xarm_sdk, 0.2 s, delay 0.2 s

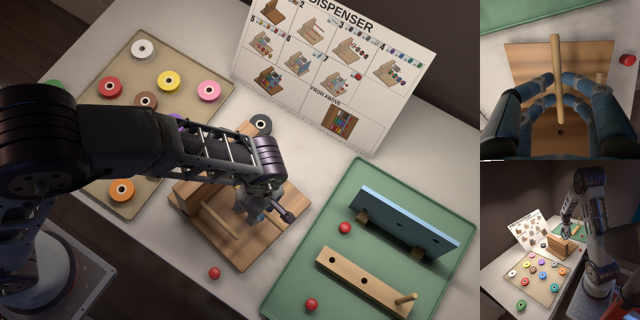R 679 -313 102, 0 0 -100, -98 19 0, 8, tips 18 -15 146, 18 9 146, -18 11 146, -18 -13 146. Base. Camera 413 -458 1124, 30 22 -93, 56 -83 -1
arm.set_servo_cartesian([678.5, -313.2, 102.1, -179.8, -0.2, -101.0])
arm.set_gripper_position(52)
arm.move_thumb(18.4, -14.6, 145.9)
arm.move_index(18.4, 9.2, 146.2)
arm.move_middle(-18.4, 10.6, 146.0)
arm.move_ring(-18.4, -13.0, 146.1)
base.move(0.0, 0.0, 0.0)

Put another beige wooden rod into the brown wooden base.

arm.set_servo_cartesian([679.2, -309.4, 100.9, -180.0, 0.0, -101.5])
arm.set_gripper_position(0)
arm.move_thumb(18.4, -10.0, 143.8)
arm.move_index(18.4, 2.0, 143.5)
arm.move_middle(-18.4, 2.6, 143.0)
arm.move_ring(-18.4, -5.4, 143.1)
base.move(0.0, 0.2, 0.0)
